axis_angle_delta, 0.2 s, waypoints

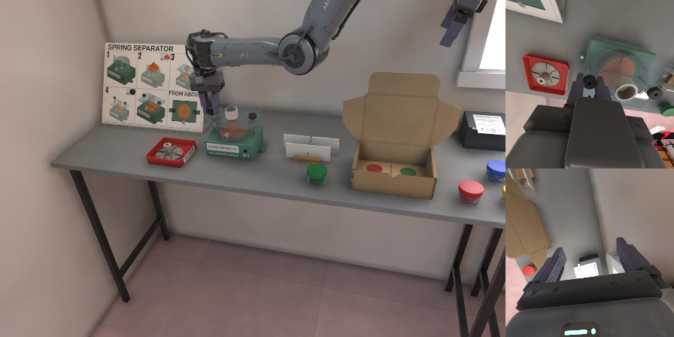R 304 -57 335, 28 20 -94, 89 -43 17, 94. L 391 622 136, 0 0 -100, -36 -93 0, 24. Base. Camera -763 559 697, 82 -4 -57, -9 -99 -7

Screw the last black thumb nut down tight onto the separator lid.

left position: 0.0 0.0 0.0; rotation: 0.01 -0.01 -1.00 26.4; gripper: 1.4
base: 0.0 0.0 0.0
